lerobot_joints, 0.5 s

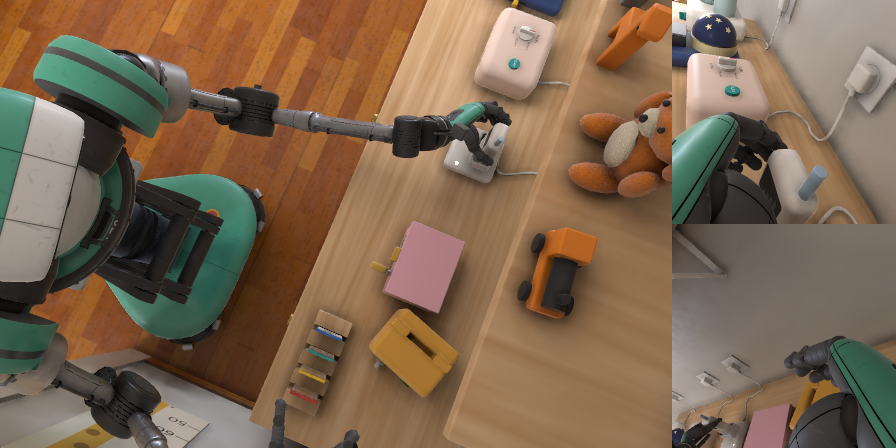R joints 49 13 10 105 67 -83 55, 596 -140 314, 0 98 -18, 99 -2 -12, 96, tips 15 -12 123, 21 106 124, 4 106 125, -13 107 122, -28 104 102. L joints 46 21 1 81 -18 -63 105, 727 460 119, 81 -2 -58, -2 -100 0, 76, tips 15 -1 124, 20 -92 126, 4 -92 125, -13 -92 122, -28 -92 108. Torso joints 159. Camera 559 28 1089, -7 15 -99, 92 39 0
{"right_j1.pos": 48.7, "right_j2.pos": 12.6, "right_j3.pos": 9.8, "right_j4.pos": 104.5, "right_j5.pos": 67.4, "right_j6.pos": -82.8, "right_j7.pos": 55.0, "right_grip.pos": 100, "right_thumb_x.pos": 14.9, "right_thumb_y.pos": -12.0, "right_thumb_z.pos": 123.1, "right_index_x.pos": 21.1, "right_index_y.pos": 105.6, "right_index_z.pos": 124.2, "right_middle_x.pos": 3.9, "right_middle_y.pos": 106.3, "right_middle_z.pos": 125.3, "right_ring_x.pos": -12.6, "right_ring_y.pos": 106.7, "right_ring_z.pos": 121.6, "right_little_x.pos": -28.1, "right_little_y.pos": 104.4, "right_little_z.pos": 102.2, "left_j1.pos": 45.9, "left_j2.pos": 21.2, "left_j3.pos": 0.6, "left_j4.pos": 81.1, "left_j5.pos": -18.0, "left_j6.pos": -63.0, "left_j7.pos": 105.5, "left_grip.pos": 79, "left_thumb_x.pos": 15.5, "left_thumb_y.pos": -1.3, "left_thumb_z.pos": 124.0, "left_index_x.pos": 20.3, "left_index_y.pos": -91.9, "left_index_z.pos": 125.6, "left_middle_x.pos": 4.0, "left_middle_y.pos": -92.5, "left_middle_z.pos": 125.4, "left_ring_x.pos": -12.6, "left_ring_y.pos": -92.0, "left_ring_z.pos": 121.7, "left_little_x.pos": -27.7, "left_little_y.pos": -91.7, "left_little_z.pos": 108.3, "t1.pos": 158.8}

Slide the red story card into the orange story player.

{"right_j1.pos": 48.7, "right_j2.pos": 12.7, "right_j3.pos": 9.8, "right_j4.pos": 104.6, "right_j5.pos": 67.4, "right_j6.pos": -82.9, "right_j7.pos": 55.1, "right_grip.pos": 100, "right_thumb_x.pos": 14.9, "right_thumb_y.pos": -12.0, "right_thumb_z.pos": 123.1, "right_index_x.pos": 21.1, "right_index_y.pos": 105.6, "right_index_z.pos": 124.3, "right_middle_x.pos": 3.9, "right_middle_y.pos": 106.3, "right_middle_z.pos": 125.3, "right_ring_x.pos": -12.6, "right_ring_y.pos": 106.7, "right_ring_z.pos": 121.6, "right_little_x.pos": -28.1, "right_little_y.pos": 104.3, "right_little_z.pos": 102.2, "left_j1.pos": 45.3, "left_j2.pos": 23.1, "left_j3.pos": 1.0, "left_j4.pos": 87.2, "left_j5.pos": -15.3, "left_j6.pos": -68.2, "left_j7.pos": 103.2, "left_grip.pos": 92, "left_thumb_x.pos": 15.4, "left_thumb_y.pos": 7.4, "left_thumb_z.pos": 124.7, "left_index_x.pos": 21.1, "left_index_y.pos": -101.3, "left_index_z.pos": 125.6, "left_middle_x.pos": 4.0, "left_middle_y.pos": -101.4, "left_middle_z.pos": 125.3, "left_ring_x.pos": -12.6, "left_ring_y.pos": -102.3, "left_ring_z.pos": 121.7, "left_little_x.pos": -27.1, "left_little_y.pos": -99.1, "left_little_z.pos": 105.1, "t1.pos": 158.7}
